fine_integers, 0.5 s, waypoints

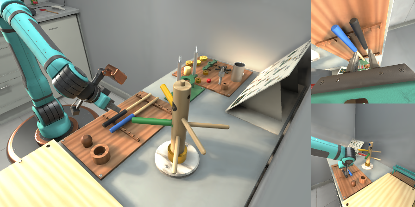R 591 155 73, -2 60 -80, -100 -4 -1, 28. Camera 1182 -145 580, -60 52 -61, 67 74 -2
59147,15491,7348,-18961,18167,6216,2825

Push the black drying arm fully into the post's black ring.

58942,15347,2188,-19988,17713,6202,2825
